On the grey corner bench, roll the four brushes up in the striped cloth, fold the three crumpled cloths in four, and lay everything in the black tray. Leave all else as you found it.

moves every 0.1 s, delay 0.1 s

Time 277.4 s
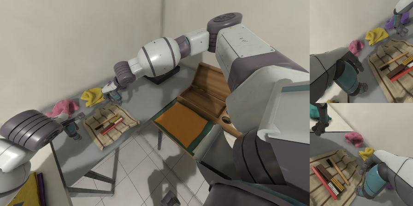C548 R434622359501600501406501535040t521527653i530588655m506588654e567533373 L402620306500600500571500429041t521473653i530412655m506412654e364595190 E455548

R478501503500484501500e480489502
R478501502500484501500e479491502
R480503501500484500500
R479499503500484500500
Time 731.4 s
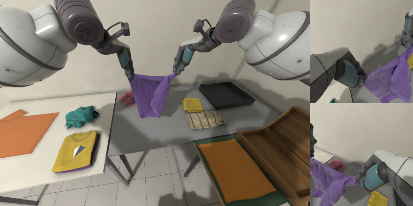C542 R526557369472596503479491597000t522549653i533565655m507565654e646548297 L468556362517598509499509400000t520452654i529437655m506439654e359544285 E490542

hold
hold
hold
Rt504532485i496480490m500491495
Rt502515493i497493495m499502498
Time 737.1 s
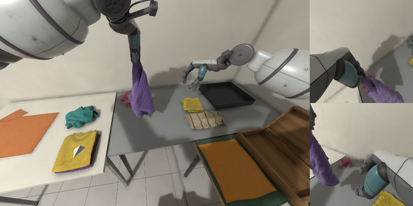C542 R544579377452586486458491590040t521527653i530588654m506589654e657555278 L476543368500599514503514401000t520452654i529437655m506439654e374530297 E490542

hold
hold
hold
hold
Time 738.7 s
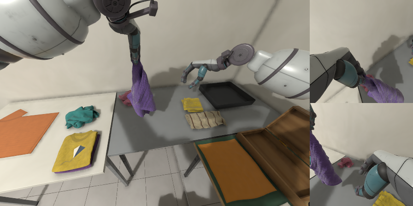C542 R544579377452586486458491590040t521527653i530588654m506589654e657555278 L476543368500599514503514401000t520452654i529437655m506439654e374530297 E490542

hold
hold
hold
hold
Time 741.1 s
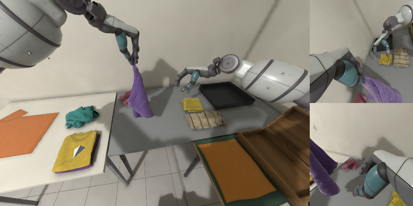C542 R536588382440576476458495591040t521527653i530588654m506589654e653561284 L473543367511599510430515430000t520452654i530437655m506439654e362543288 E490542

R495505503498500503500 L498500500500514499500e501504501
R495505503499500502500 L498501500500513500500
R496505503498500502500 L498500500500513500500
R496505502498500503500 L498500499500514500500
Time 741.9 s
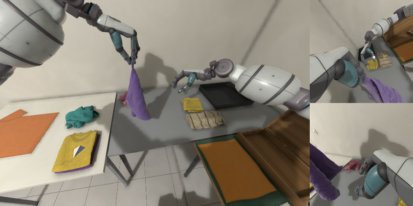C542 R532591383434570473458496591040t521527653i530588654m506589654e651565286 L472543366516599505408516464000t519452654i529438655m504439654e365548290 E490542

R495506503498500503500 L498500500500514500500
R496506502498500503500 L498500499500514500500
R496505502498500502500 L499500499500514500500
R496505502498500502500 L499500500500514500500
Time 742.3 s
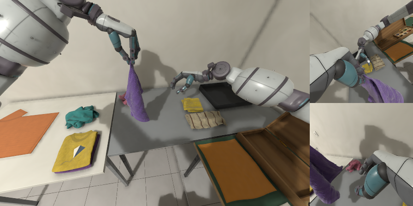C542 R530594384432567470458497591040t521527653i530588654m506589654e649568287 L471543365517599503403517483000t519451654i529438655m504439654e369550293 E490542

R495505502498500503500 L498500500499513500500e510500508
R495506503498500503500 L498500500499513500500
R496505503499500502500 L498500499500514500500
R496506502499500502500 L499501499500514500500
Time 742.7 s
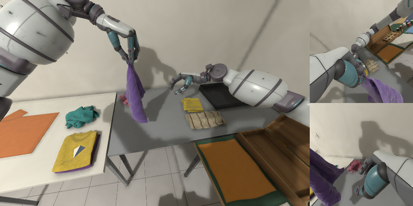C542 R528596386429563468458498591040t521527653i530588654m506589654e647570289 L470543365518598499402518502000t519451654i529438655m504439654e373551297 E490542

R496505502498500503500 L499500500500514501500
R495505502498500503500 L499500500500514501500
R496505503498500502500 L499500500500513500500e511494509
R496505502498500502500e498502503 L499500500500512500500
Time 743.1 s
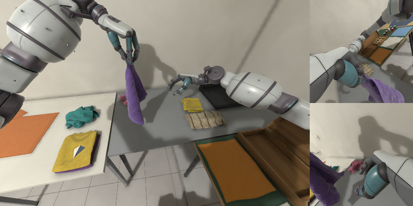C542 R526598386427560467458499591040t521527653i530588654m506589654e646573290 L470543365517598496404518522000t519451654i529438655m504439654e378551301 E490542

R497503502499500502500 L498500499500510501500t507463483
R498502502 L499500499500508501500
R499501501499500501500 L500499500500505500500
R499502500 L500499500500503500500
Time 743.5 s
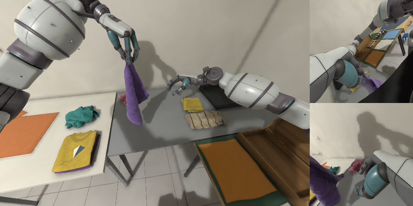C542 R525599387426557466458500591040t521527653i530588654m506589654e645573291 L469542364517598494408518536000t519451654i529438655m504439654e382549304 E490542

hold
hold
hold
hold
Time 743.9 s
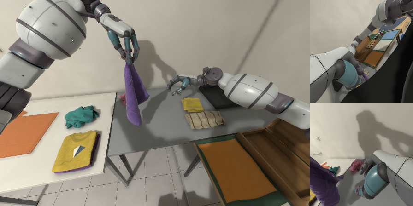C542 R524599387426557465458500591040t521527653i530588654m506589654e645574291 L469542364516598494409518537000t519451654i529438655m504439654e383549304 E490542

hold
hold
hold
hold
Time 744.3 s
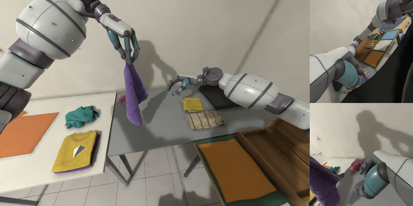C542 R524599387426557465458500591040t521527653i530588654m506589654e645574291 L469542364516598493409518537000t519451654i529438655m504439654e383549304 E490542

hold
hold
hold
hold
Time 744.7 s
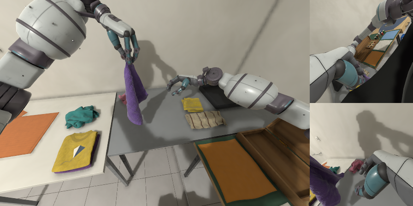C542 R524599387426557465458500591040t521527653i530588654m506589654e645574291 L469542364516598493409518537000t519451654i529438655m504439654e383549304 E490542

hold
hold
hold
hold
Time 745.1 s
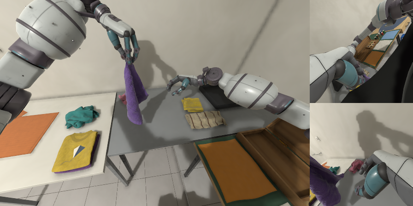C542 R524599387426557465458500591040t521527653i530588654m506589654e645574291 L469542364516598493409518537000t519451654i529438655m504439654e383549304 E490542

hold
hold
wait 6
R499500500
R495499501501497500500
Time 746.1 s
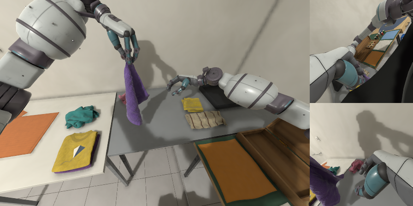C542 R524599387426557465458500591040t521527653i530588654m506589654e645574291 L469542364516598493409518537000t519451654i529438655m504439654e383549304 E490542

R490498502502494499500
R484497504503490497500
R479496506503487496500
R476495506503486497500
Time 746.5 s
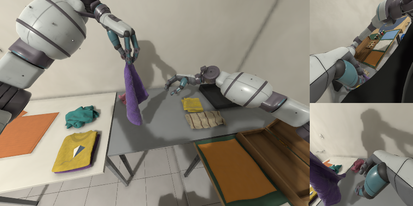C542 R521598388430559461451499587040t521527653i530588654m506589654e640575296 L469542364516598494409517537000t519451654i529438655m504439654e383549304 E490542

R476495506503486497500
R477495506504486496500
R477495505504485496500e469496528
R477496505504485496500
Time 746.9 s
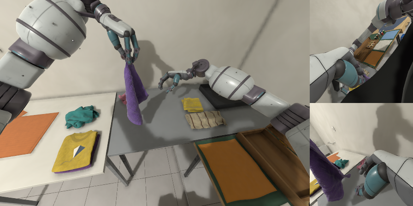C542 R511597390442565450434498575040t521527653i530588654m506589654e628578307 L469542364516598493409517537000t519451654i529438655m504439654e383549304 E490542

R476496505504486496500
R476496505503486496500 L500501500
R476495505503486497500
R479496504503488497500
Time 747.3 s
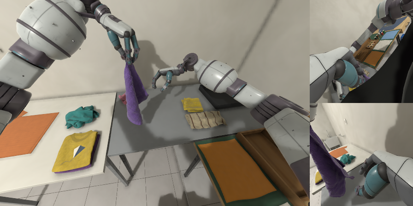C542 R501595392459571442417498556040t521527653i530588654m506589654e609575322 L469543364516598493409517537000t519451654i529438655m504439654e383549304 E490542

R483497503503490497500
R487497503502492498500
R491498502502494499500
R495499501501497499500
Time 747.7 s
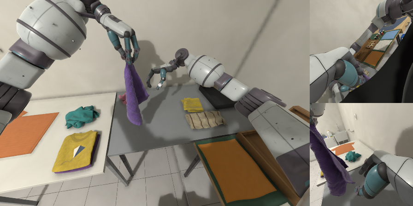C542 R495594393469574440411499545040t521527653i530588654m506589654e601574327 L469543364516598493409517537000t519451654i529438655m504439654e383549304 E490542

hold
hold
hold
R500503499500500502500t500503500i500497500m500497500
R499506497500499504500i500499500m500499500
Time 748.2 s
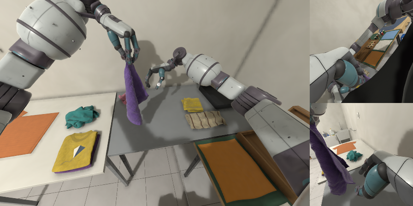C542 R494594393472574440409500542040t521527653i530588654m506589654e599573328 L469543364516598493409517537000t519451654i529438655m504439654e383549304 E490542

R499509495499499506500t501514497i500492498m500496499
R499509494499498508500t500502500i500498500m500498500e504513493
R499510492499498509500t500504499i500497500e503515493
R498509492498498509500t501512497i500492498m500495499e502516493
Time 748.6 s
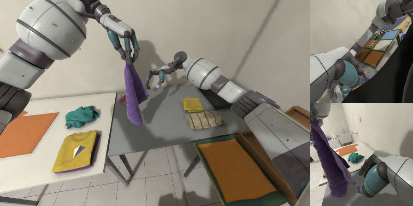C542 R493597391467572439409493541027t522536652i530582653m506585654e600578326 L469543364516598493409518537000t519451654i529438655m504439654e383549304 E490542

R497509491498499507500t500498500i500501500m500501500
R496508492499499505500t499493502i500504501m500501501
R495506491500499503500
R495507490
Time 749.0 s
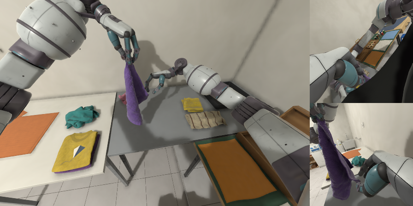C542 R492600388461567437409484539027t522536652i530582654m506584654e601584323 L469543364516598493409518537000t519451654i529438655m504439654e383549304 E490542

R495506490
R495505491
R495505491
R495504492
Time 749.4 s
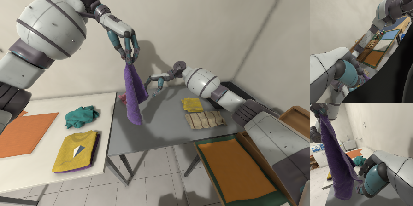C542 R489603384460566437409483539032t521532653i530584654m506585655e602586321 L469543364516598494409518537000t519451654i529438655m504439654e383549304 E490542

R496502494
R497501496
hold
hold
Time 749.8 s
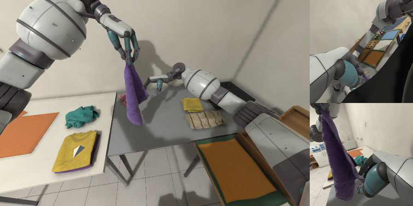C542 R488604381460566436409483539032t521532653i530584654m506585655e603587320 L469543364516598493409518537000t519451654i529438655m504439654e383549304 E490542

hold
Rt500505500i500498500m500496500
Rt500506500i500496500m500494500
Rt500506500m500494500
Rt500505500i500496501m500494500
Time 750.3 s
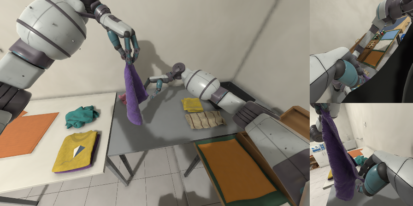C542 R488604381460566436409483539023t521537653i530581654m506580655e603587320 L469543364516598493409518537000t519451654i529438655m504439654e383549304 E490542

Rt500504500i500496501m500494500
Rt500504500i500495500m500494500
Rt500505500i500493500m500494500
Rt500505500i500493500m500494500
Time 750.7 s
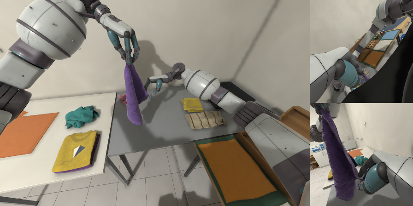C542 R488604381460566436409483539012t521542653i530576655m506573655e603587320 L469543364516598493409518537000t519451654i529438655m504439654e383549304 E490542

Rt500505500i500493500m500494500
Rt500505500i500493500m500494500
Rt500505500i500493500m500494500
Rt500506499i500492498m500494499
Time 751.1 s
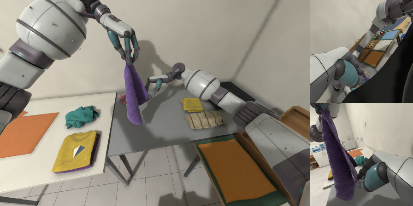C542 R488604381460566436409483539000t521546654i530568656m506565656e603587320 L469543364516598493409518537000t519451654i529438655m504439654e383549304 E490542

Rt500504499i500494499m500497499
Rt501518494i499487495m501493496
Rt503530488i498479491m501489494
Rt504539482i498473487m501487492
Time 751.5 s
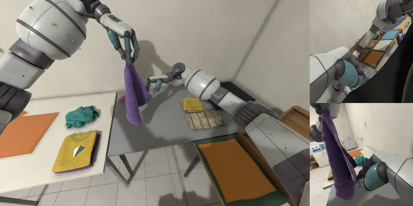C542 R488604381460566436409483539000t522547654i530565656m506563655e603587320 L469543364516598493409518537000t519451654i529438655m504439654e383549304 E490542

Rm501488493
Ri501473488
hold
hold
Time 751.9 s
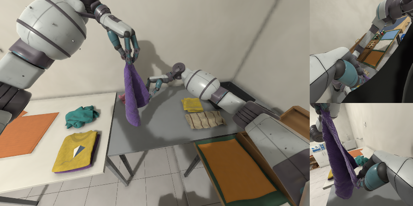C542 R488604381460566436409483539000t522548654i530565656m506560653e603587320 L469543364516598493409518537000t519451654i529438655m504439654e383549304 E490542

hold
hold
hold
hold
R504498500501502499500 L498501501
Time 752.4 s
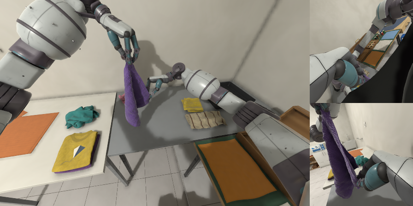C542 R488604381460566436409483539000t522548654i530565656m506560653e603587320 L469543364516598493409518537000t519451654i529438655m504439654e383549304 E490542

R510495501501505498500 L496503502500499500500
R516491502502507497500e523489492 L493505503500498500500
R519490503503509496500 L492506503500498500500
R520488504504510496500 L492507504500498500500
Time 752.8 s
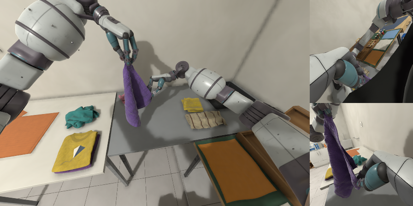C542 R492601382458569441412485545000t522548654i530565656m506560653e608585318 L467544365516598494408518535000t519451654i529438655m504439654e382550303 E490542

R520488503503510496500 L492508505500498500500
R519487504503510495500 L492509506500498500500
R518487504503510495500 L493508507500497500500
R517486504503510495500 L494508507
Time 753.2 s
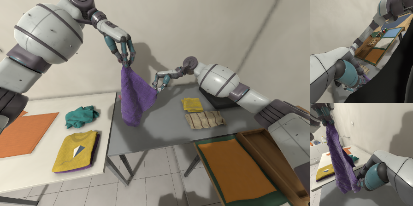C542 R501596384455575452420489558000t522548654i530565656m506560653e621578313 L463548368517598494407518531000t519451654i529438655m504439654e380552302 E490542

R517486504504510495500 L495508507500498500500
R516485505504510496500e520481490 L496509507500498501500
R515485504503510496500 L496509508500497501500
R514484504502510495500 L497509508501497500500
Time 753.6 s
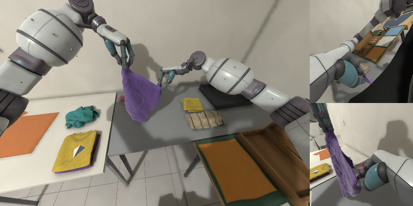C542 R507591386454580462427490568000t522548654i530565656m506560653e628573310 L462551371516599495406517529000t519451654i529438655m504439654e379553302 E490542

R514485505502510494500 L498510509501497500500
R513484506501511494500 L498510509500497500500
R512484506501511494500 L499510510500497500500
R511483506501511495500 L499510510500497500500
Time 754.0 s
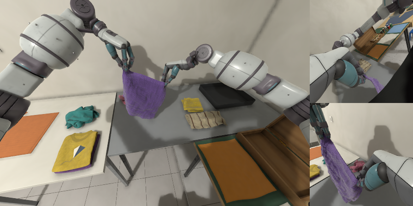C542 R513584389455584471438495578000t521548654i530565656m506560653e634565307 L461555375517598496404517524000t519451654i529438655m504439654e379555301 E490542

R511482506501511495500 L499510510500497500500
R511482506501511494500 L498511510500497500500e500501500
R510481507501511494500 L499511511501497500500
R509481507501511494500 L499511511501496500500
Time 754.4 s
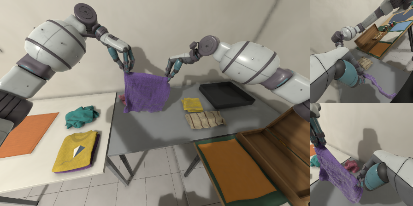C542 R518577392458588479451498587000t521548654i530565656m506560653e636559306 L460560379517598496404517520000t519451654i529438655m504439654e380556302 E490542

R509481508501510494500 L499511511500497500500
R507482507501509495500 L499510511500497500500
R506485506501508496500 L500509510
R504489504501506497500e499489502 L501507507501498500500
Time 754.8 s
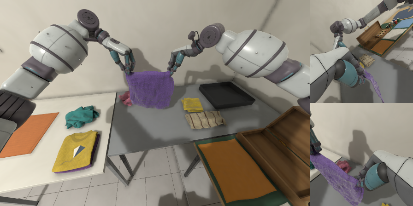C542 R521569395462591486465500594000t521548654i530565656m506560653e636553307 L460564384517598497403517515000t519451654i529438655m504439654e381558302 E490542

R503491503501504497500 L501505504
L500502502500499500500
R501498501
R501500501500501500500
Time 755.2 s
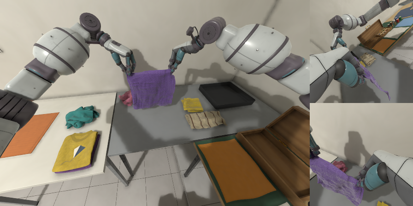C542 R522567396464593488469500595000t521548654i530565656m506560653e636550308 L460567386517598497403518514000t519451654i529438655m504439654e382559303 E490542

hold
R500500500500500500500
hold
hold
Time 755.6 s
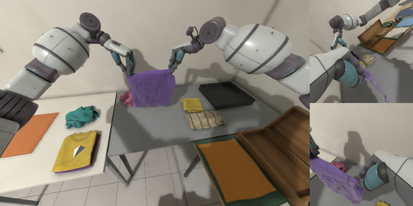C542 R522567396464593489470500595000t521548654i530565656m506560653e636550308 L460566386517598498403518514000t519451654i529438655m504439654e382559303 E490542

hold
hold
hold
hold
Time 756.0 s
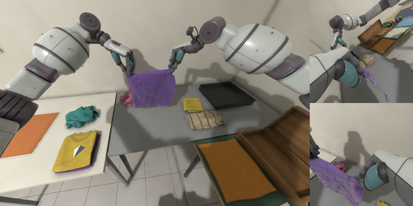C542 R522567396464593489470500595000t521548654i530565656m506560653e636550308 L460566386517598498403518514000t519451654i529438655m504439654e382559303 E490542

hold
hold
hold
hold
